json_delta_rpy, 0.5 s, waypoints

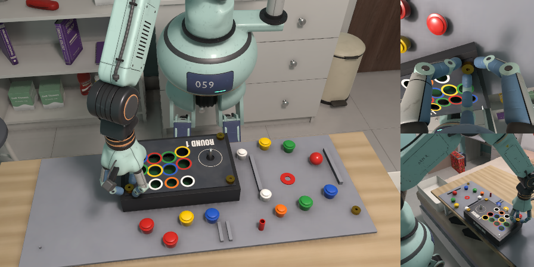R 488 -215 858, 1 0 -100, -68 -74 0, 25, tips 0 -20 146, 19 11 146, -18 10 146. Base. Camera 1059 -87 1583, -71 4 -70, 5 100 1

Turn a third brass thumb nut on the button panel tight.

{"arm": {"position": {"x": -0.5, "y": 0.1, "z": -0.3}, "rotation": {"roll": -0.1, "pitch": 0.5, "yaw": 63.9}, "grip": 0.19, "thumb": {"thumb_x": 0.0, "thumb_y": -1.4, "thumb_z": 0.0}, "middle": {"middle_x": -1.1, "middle_y": 1.2, "middle_z": 1.0}}}
